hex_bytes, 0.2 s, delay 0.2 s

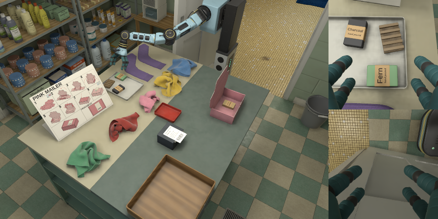R 711 1161 2435, 0 100 0, -52 0 -85, 57, tips 18 -37 131, 19 36 131, -19 37 131, -19 -37 131. L -322 1113 1477, -28 85 -44, -84 0 54, 85, tips 19 51 131, 19 -51 131, -19 -51 131, -19 51 131. Base. Camera 1233, 1 73 69, 100 -1 0

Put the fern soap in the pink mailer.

8008008008008008007C58008008008008008008008008008008008008058007FF8008008003BC800800800800800800800800800800800800800800800
